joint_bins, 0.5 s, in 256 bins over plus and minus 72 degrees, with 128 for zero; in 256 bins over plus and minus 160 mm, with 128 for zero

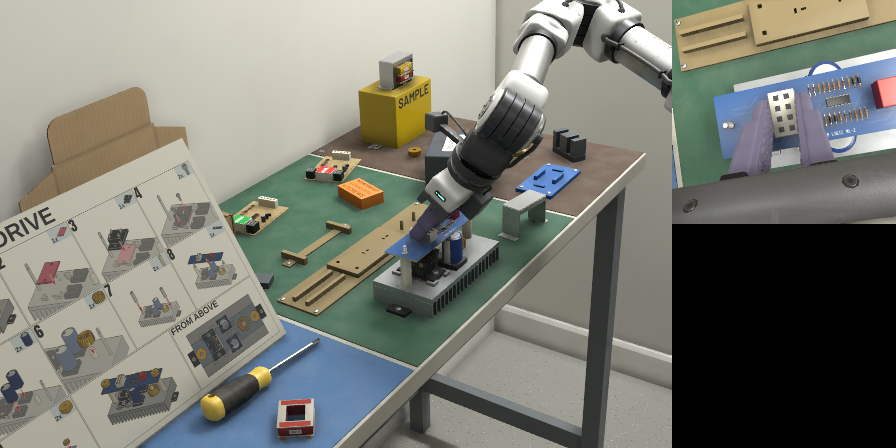R joints 1 109 -85 132 -106 92 109, 495 374 104, 53 23 -82, 40 -92 -1, 19. Torso joints 615. Base. Camera -439 995 697, 79 -41 -46, -49 -87 -7

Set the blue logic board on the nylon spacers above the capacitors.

128 128 128 128 128 128 128 79 128 128 128 128
